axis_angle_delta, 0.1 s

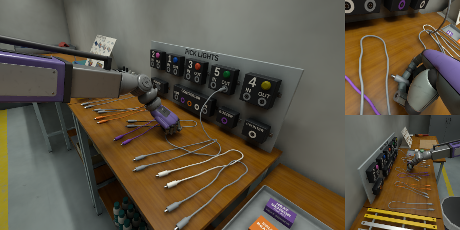R 724 -9 -5, 21 17 -96, 38 -92 -8, 0, tips 18 38 104, 19 57 102, 7 33 77, -8 29 70, -16 30 60. Base. Camera 311 -461 390, 61 65 -46, 75 -66 6

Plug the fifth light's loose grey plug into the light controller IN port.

position: 0.0 0.0 -0.3; rotation: 0.13 0.99 -0.07 0.1; thumb: 0.3 2.5 -1.9; index: 0.5 -2.1 -1.7; middle: 0.0 -0.1 -0.5; ring: 0.0 -0.1 -0.5; little: 0.0 0.0 -0.2
base: 0.0 0.0 0.0
